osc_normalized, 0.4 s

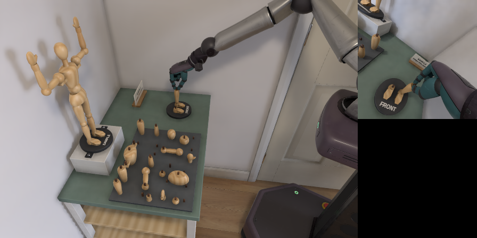R 725 16 123, 10 4 -99, 92 38 11, 0, tips 15 37 124, 16 55 126, 7 44 67, -10 42 59, -22 41 54. Camera 218 763 745, 41 -62 -67, -84 -55 -1

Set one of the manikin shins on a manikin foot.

[0.000, 0.004, -0.023, 0.000, 0.000, 0.000, 1.00, -0.004, -0.033, 0.008, -0.005, 0.032, 0.010, 0.000, 0.000, 0.000, 0.000, 0.000, 0.000, 0.000, 0.000, 0.000]
